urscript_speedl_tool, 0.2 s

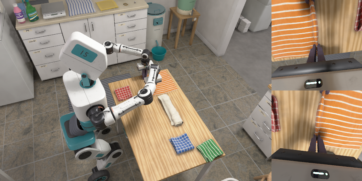R 138 1264 1110, 0 100 0, 94 0 33, 7. L 83 1264 1271, 0 100 0, -94 0 -34, 7. Base. Camera 2077, 0 75 66, 100 -1 0

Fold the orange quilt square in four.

speedl(in_tool([0.002, 0.004, 0.000, 0.01, -0.02, 0.00]), a=5) # right
rq_move(243) # right
speedl(in_tool([-0.001, -0.005, 0.000, 0.02, 0.00, 0.00]), a=5) # left
rq_move(242) # left
set_base([0.000, 0.000, 0.00])
